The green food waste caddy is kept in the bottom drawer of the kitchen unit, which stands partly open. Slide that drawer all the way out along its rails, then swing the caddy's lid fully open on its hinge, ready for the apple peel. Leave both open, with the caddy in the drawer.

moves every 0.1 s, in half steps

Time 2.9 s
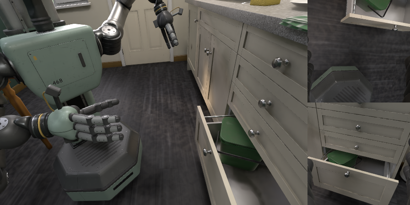C534 R475560331596508527528484405126t500425645i523574647m500574647r477574647e360611318 L525551452533590471501469405126t500576645i523426647m500426647r477426647e458507530

R498498500 L498498500
R498492500 L498492500
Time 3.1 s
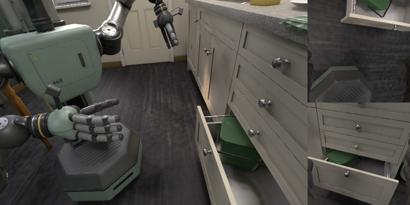C534 R475560331596508527528484405126t500425645i523574647m500574647r477574647e360611317 L525551452533590471501469405126t500576645i523426647m500426647r477426647e458507530

R498480500e500482500 L498480500e500482500
R498464500e498466502 L498464500e500464500
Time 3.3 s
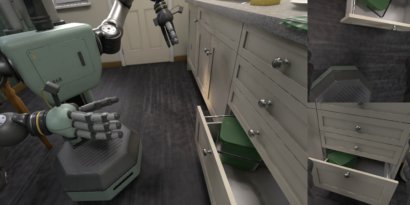C534 R475557331596508527528484405126t500425645i523574647m500574647r477574647e360610317 L525548452533590471501469405126t500576645i523426647m500426647r477426647e458506530

R498450500e502454498 L498450500e500454500
R498448500e505454493 L498448500e500454498
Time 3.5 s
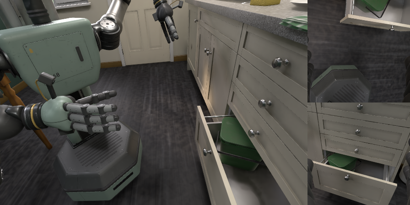C534 R475551332596508527528484405126t500425645i523574647m500574647r477574647e360604317 L525542452533590471501469405126t500576645i523426647m500426647r477426647e458501530

R498454500e501456496 L498452500e500456498
R498460500e498460500 L498460500e500460500
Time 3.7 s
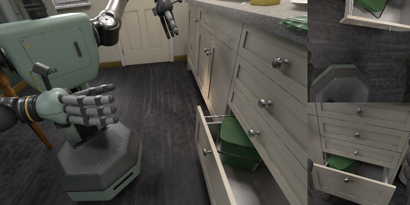C534 R475547331596508527528484405126t500425645i523574647m500574647r477574647e360599316 L525537452533590471501469405126t500576645i523426647m500426647r477426647e457495529

R498470500e493468509 L498470500e502468502
R498484500e494482511 Le503482504
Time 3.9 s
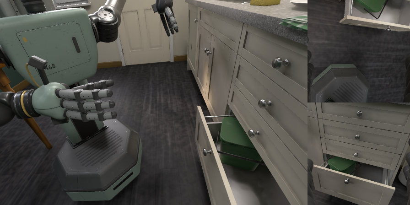C534 R475544331596508527528484405126t500425645i523574647m500574647r477574647e360596317 L525535452533590471501469405126t500576645i523426647m500426647r477426647e458492530

hold
hold
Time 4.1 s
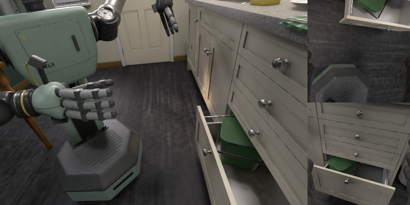C534 R475544332596508527528484405126t500425645i523574647m500574647r477574647e359595318 L525535452533590471501469405126t500576645i523426647m500426647r477426647e458491530

L498496500
hold
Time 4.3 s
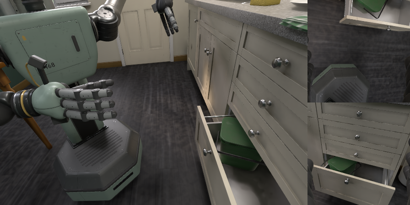C534 R475544331596508527528484405126t500425645i523574647m500574647r477574647e360595317 L525535452533590471501469405126t500576645i523426647m500426647r477426647e458491530

hold
Re482488487
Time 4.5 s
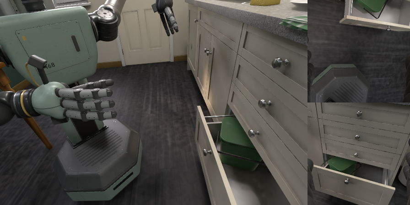C534 R475544332596508527528484405126t500425645i523574647m500574647r477574647e360595317 L525535452533590471501469405126t500576645i523426647m500426647r477426647e458491530

Re465476471
Re461472467
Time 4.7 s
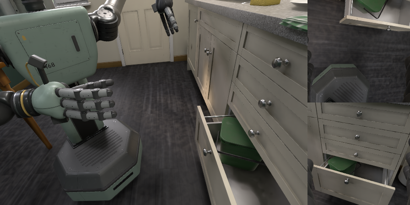C534 R475544331596508527528484405126t500425645i523574647m500574647r477574647e356592314 L525535452533590471501469405126t500576645i523426647m500426647r477426647e458491530

Re461468467
Rt500501500i500499500m500499500r500499500e463468469
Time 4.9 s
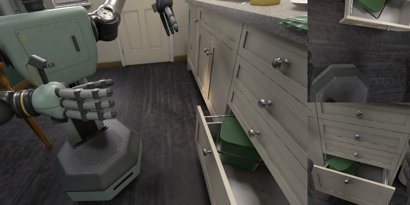C534 R475544331596508527528484405126t500425645i523574647m500574647r477574647e352589311 L525535452533590471501469405126t500576645i523426647m500426647r477426647e458491530

R507514507500502502500t500504500i500496500m500496500r500496500
R518534513501504504500t500508500i500492500m500492500r500492500e503510510
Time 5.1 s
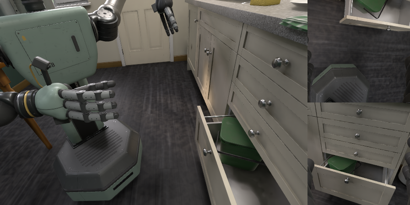C534 R476546332596509526527484405126t500427645i523571647m500571647r477571647e350587309 L524535452533590471501469405126t500576645i523426647m500426647r477426647e458491530

R532556522501506508500t500510500i500490500m500490500r500490500
R541576530504508512500t500510500i500490500m500490500r500490500
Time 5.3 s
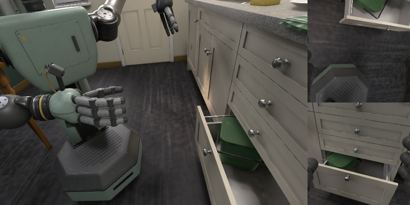C534 R480553335596512523525486404113t500433646i523564647m500564647r477564647e351589311 L525535452533590471501469405126t500576645i523426647m500426647r477426647e458491530

R548586535504510512500t500509500i500490500m500490500r500490500
R548588535502510512500t500507499i500489499m500489499r500489499
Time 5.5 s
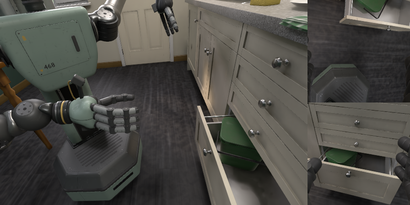C534 R486563339597516520522488403103t500438646i523558647m500558647r477558647e354594317 L525535452533590471501469405126t500576645i523426647m500426647r477426647e458491530

R548588535502510514500t500506499i500489499m500489499r500489499
R547588533504510514500t500506500i500489500m500489500r500489500
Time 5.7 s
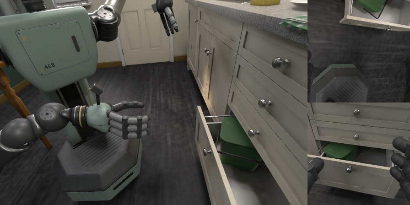C534 R491573343596521517519490402092t500442645i523552646m500552646r477552646e358599324 L525535452533590471501469405126t500576645i523426647m500426647r477426647e458491530

R545586534504508514500t500507499i500490500m500490500r500490500
R546586536502508514500t500508499i500489500m500489500r500489500
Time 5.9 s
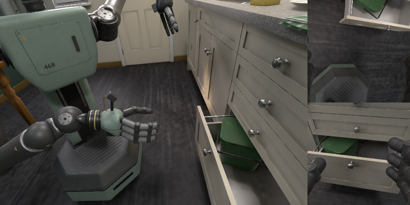C534 R497583346595526515517492402083t500445645i523546647m500546647r477546647e361603331 L525535452533590471501469405126t500576645i523426647m500426647r477426647e458491530

R548588535502510514500t500509500i500488500m500488500r500488500
R547586533502510512500t500509500i500489500m500489500r500489500
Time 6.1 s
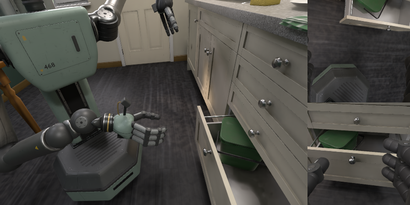C534 R502593350594531511514494401072t500449645i523539646m500539646r477539646e364606338 L525535452533590471501469405126t500576645i523426647m500426647r477426647e458491530

R547586533502510512500t500510500i500495500m500495500r500495500
R545584534504510514500t500510500i500496500m500496500r500496500e531510548
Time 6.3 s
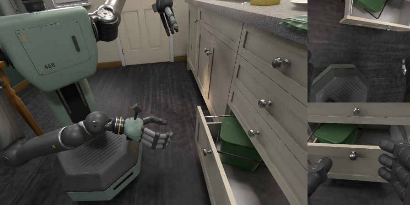C534 R508603354593535509511495401063t500455645i523535646m500535646r477535646e367608344 L525535452533590471501469405126t500576645i523426647m500426647r477426647e458491530

R546588536504510514500t500510500e534506541
R547586533502510512500t500502500i500499500m500499500r500499500e538504541
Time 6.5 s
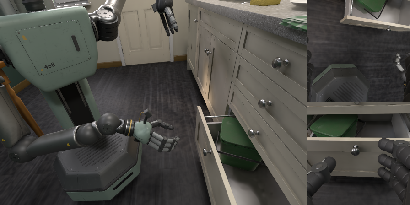C534 R513613358592540506507497400057t500460645i523534647m500534647r477534647e371608349 L525535452533590471501469405126t500576645i523426647m500426647r477426647e458491530

R547586533502510512500t500511499i500493499m500493499r500493499e544502540
R547586533502510514500t500502500i500499500m500499500r500499500e550498537
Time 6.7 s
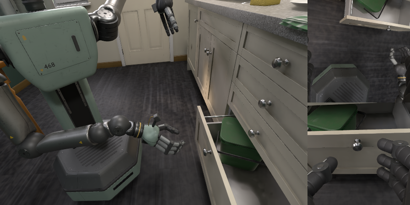C534 R518623362590544503504498400052t500463645i523532646m500532646r477532646e376608353 L525535452533590471501469405126t500576645i523426647m500426647r477426647e458491530

R553584532502510512500t500505500e558494534
R557578528503508510500
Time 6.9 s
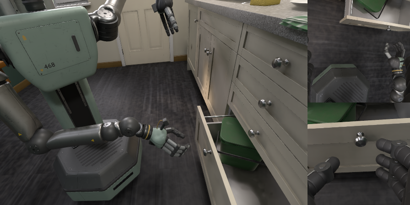C534 R525632365588548500501499400050t500464645i523532646m500532646r477532646e382608357 L525535452533590471501469405126t500576645i523426647m500426647r477426647e458491530

R549558519503506508500
R539532506e546486499
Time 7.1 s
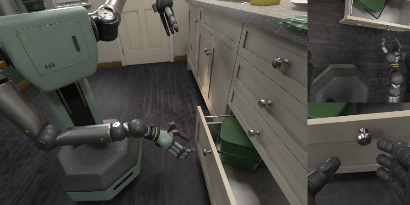C534 R530638367587550499499500400050t500465645i523533646m500533646r477533646e389606360 L525535452533590471501469405126t500576645i523426647m500426647r477426647e458491530

R522512501e528490488
hold
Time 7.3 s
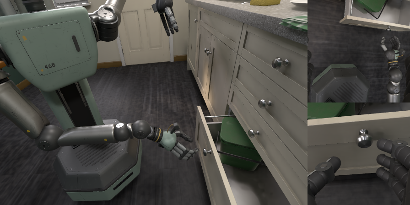C534 R532640367587550499499500400050t500465645i523533646m500533646r477533646e392605358 L525535452533590471501469405126t500576645i523426647m500426647r477426647e458491530

hold
hold
hold
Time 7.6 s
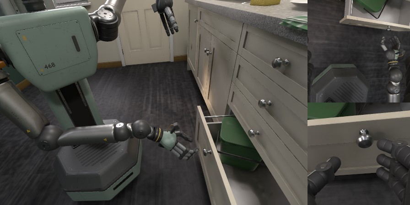C534 R532639367587550499499500400050t500465645i523533646m500533646r477533646e392605358 L525535452533590471501469405126t500576645i523426647m500426647r477426647e458491530

hold
R498496498
hold
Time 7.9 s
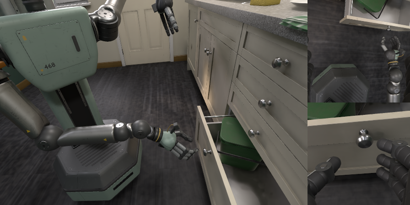C534 R532639366587550499499500400050t500465645i523533646m500533646r477533646e392605358 L525535452533590471501469405126t500576645i523426647m500426647r477426647e458491530

hold
R519506495t500501500i500499500m500499500r500499500e524488486
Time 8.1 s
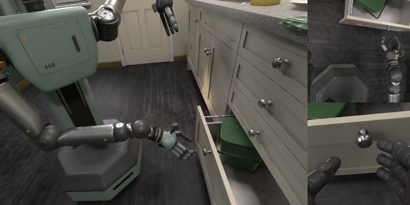C534 R532639366587550499499500400050t500465645i523533646m500533646r477533646e392605358 L525535452533590471501469405126t500576645i523426647m500426647r477426647e458491530

R541514488i500500501m500500501r500500501e547476473
R553518486t500507499i500496500m500496500r500496500e560468471
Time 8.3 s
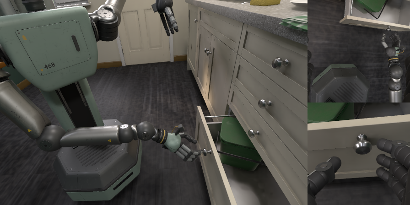C534 R538642365587550499499500400049t500466645i523533647m500533647r477533647e397603355 L525535452533590471501469405126t500576645i523426647m500426647r477426647e458491530

R551522490t500501500i500499500m500499500r500499500e565464474
R544518494t500502500i500498500m500498500r500498500e556466482
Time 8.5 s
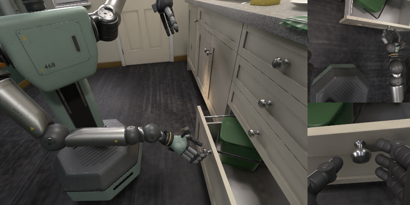C534 R544644364587550499499500400045t500469645i523531647m500531647r477531647e404599352 L525535452533590471501469405126t500576645i523426647m500426647r477426647e458491530

R528514496t500510498i500494499m500494499r500494499e541472488
R512506500t500501500i500498500m500498500r500498500e521484493
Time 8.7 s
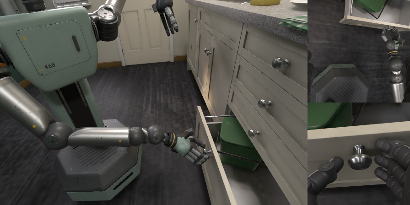C534 R546646363587550499499500400039t500472644i523529646m500528646r477528646e408596351 L525535452533590471501469405126t500576645i523426647m500426647r477426647e458491530

Rt500505499i500497499m500497499r500497499e508494499
R500498502t500497501i500501500m500501500r500501500
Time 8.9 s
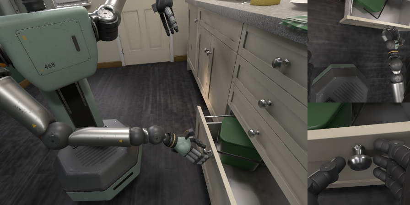C534 R546646364587550499498500400037t500473644i523528646m500527646r477527646e409595351 L525535452533590471501469405126t500576645i523426647m500426647r477426647e458491530

Rt500497501
Rt500500501i500499501m500499501r500499501
Rt500504500i500495500m500495500r500495500
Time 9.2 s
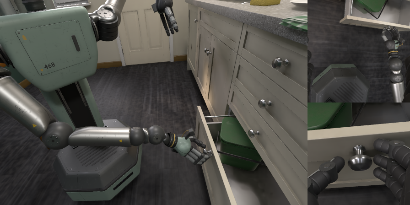C534 R546646364587550499498500400040t500471645i523528646m500528646r477528646e409595351 L525535452533590471501469405126t500576645i523426647m500426647r477426647e458491530

Rt500509500i500492500m500491500r500491500
Rt500510500i500489500m500490500r500490500
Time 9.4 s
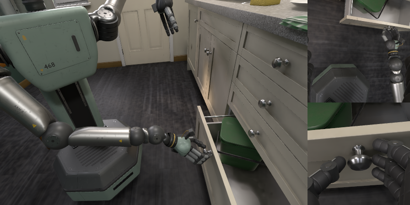C534 R546646363587550499498500400033t500474645i523526646m500525647r477524647e409595351 L525535452533590471501469405126t500576645i523426647m500426647r477426647e458491530

Rt500505500m500501500r500495500
Rt500499500i500496500m500501499r500495500
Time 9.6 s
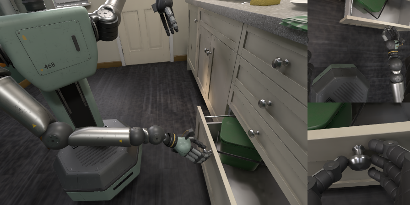C534 R546646364587550499498500400031t500476645i523520646m500525648r477519647e409595351 L525535452533590471501469405126t500576645i523426647m500426647r477426647e458491530

R500498500t500502499i500501500m500496499r500499500
Rt500514495i500497499m500488497r500494498
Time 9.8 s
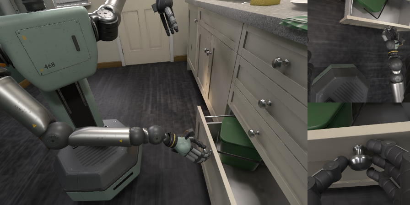C534 R546646364587550499498500400032t500476645i523519646m500525647r477518647e409595351 L525535452533590471501469405126t500576645i523426647m500426647r477426647e458491530

Rt500526489i500490497m500482496r500489496
Rt500527488i500489496m500482495r500488495
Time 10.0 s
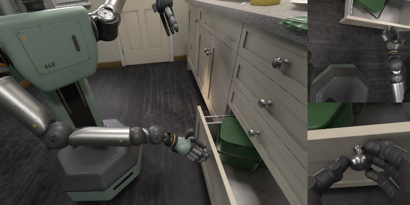C534 R546646364587550499499500400028t500479644i523514645m500525647r477515646e409595351 L525535452533590471501469405126t500576645i523426647m500426647r477426647e458491530

Rr500491497
R495496497i500495498m500479493r500490496
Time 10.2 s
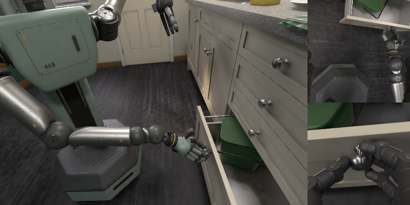C534 R546646364587550499499500400028t500480644i523509642m500526647r477515645e409595351 L525535452533590471501469405126t500576645i523426647m500426647r477426647e458491530

R490496498t500525488i500497499m500478493
R481498497
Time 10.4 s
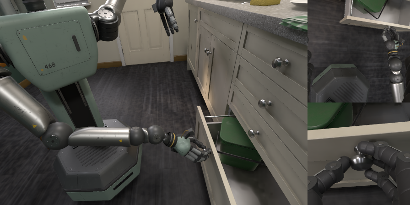C534 R546646364587550499499500400028t500480644i523508642m500525647r477515645e409595351 L525535452533590471501469405126t500576645i523426647m500426647r477426647e458491530

R469498497t500524489i500499500m500479493
R457498496
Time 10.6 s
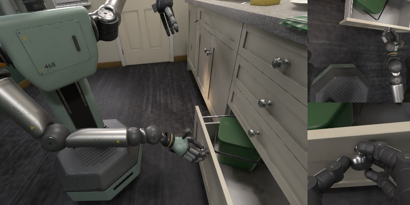C534 R543646364587550499499500400028t500480644i523507642m500525647r477514645e406597350 L525535452533590471501469405126t500576645i523426647m500426647r477426647e458491530

R445498498t500522490i500501501m500480494r500492497
R429498496
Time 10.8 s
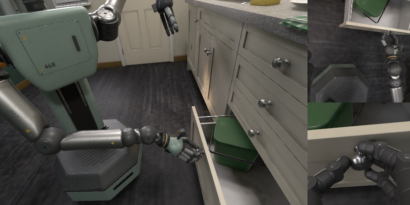C534 R536646364587550499499500400028t500480644i523508642m500526647r477514645e401600349 L525535452533590471501469405126t500576645i523426647m500426647r477426647e458491530

R415498497e419528472
R408498495t500521491r500493498
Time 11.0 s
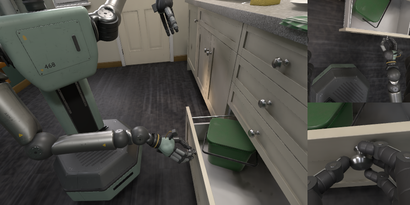C534 R527646364587550499499500400028t500480644i523508643m500526647r477514645e392603346 L525535452533590471501469405126t500576645i523426647m500426647r477426647e458491530

R408498495i500501500m500481494
R408498495r500494498
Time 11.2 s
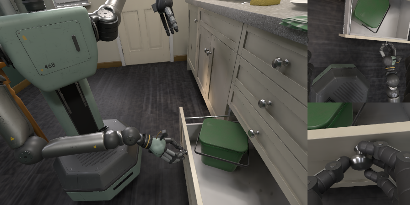C534 R518646364587550499499500400028t500480644i523508643m500525647r477514645e383605344 L525535452533590471501469405126t500576645i523426647m500426647r477426647e458491530

R408498495t500520491
R408498495e416504476
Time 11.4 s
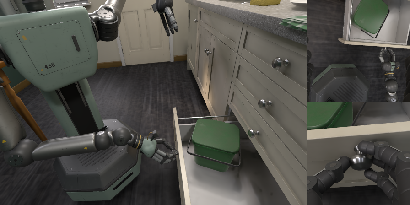C534 R509646364587550499499500400028t500480644i523509643m500525647r477514645e374606342 L525535452533590471501469405126t500576645i523426647m500426647r477426647e458491530

R408500495e417498474
R408500495
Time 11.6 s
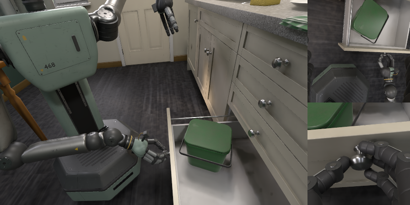C534 R499646365587550499499500400028t500480644i523509643m500525647r477514645e365606340 L525535452533590471501469405126t500576645i523426647m500426647r477426647e458491530

R408500495498500500500
R408500495
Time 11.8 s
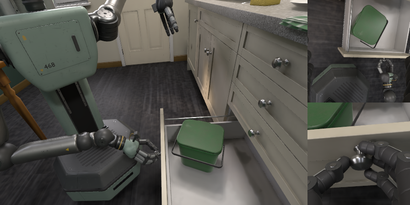C534 R490646365587550499499500400028t500479644i523509643m500525647r477514645e356606339 L525535452533590471501469405126t500576645i523426647m500426647r477426647e458491530

R413500497
R424500495
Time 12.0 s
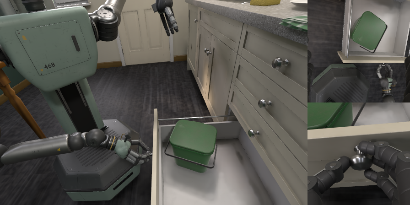C534 R481646365587550499499500400028t500480644i523509643m500525647r477514645e348604338 L525535452533590471501469405126t500576645i523426647m500426647r477426647e458491530

R439500495e447482484
R453500495e463484485
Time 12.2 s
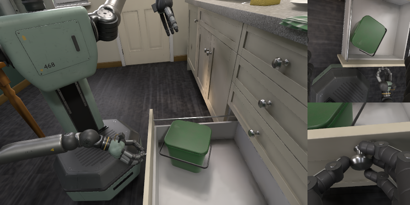C534 R475646365587550499499500400028t500479644i523509643m500525647r477514645e342602336 L525535452533590471501469405126t500576645i523426647m500426647r477426647e458491530

R463500495
R471500496
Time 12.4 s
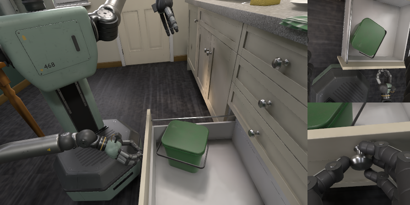C534 R472646365587550499499500400028t500480644i523509643m500525647r477514645e339601336 L525535452533590471501469405126t500576645i523426647m500426647r477426647e458491530

R475500496
R479500495
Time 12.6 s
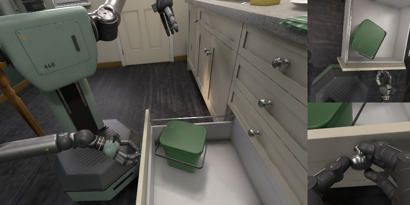C534 R470646365587550499499500400028t500479644i523509643m500525647r477514645e337601336 L525535452533590471501469405126t500576645i523426647m500426647r477426647e458491530

R483500496
R489500496
